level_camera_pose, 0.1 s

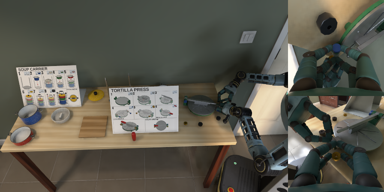R 499 1033 954, -66 47 -59, -67 0 74, 0, tips 19 -4 130, 19 9 130, -19 19 131, -19 -18 131. L 476 1037 895, -26 63 73, -82 -55 19, 15, tips 18 17 130, 19 -14 130, -19 -5 131, -19 4 131. Base. Camera 1080, -3 71 70, 100 4 0
R625758488434547441433500574000t500500500i500500500m500500500r500500500 L619759474474563573418445519015t500500500i500500500m500500500r500500500 B500500500

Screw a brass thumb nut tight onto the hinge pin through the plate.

Rt500501499i500496498m500496499r500505499 L619759474474563573418445519001t499474486i502538473m500538469r500462468
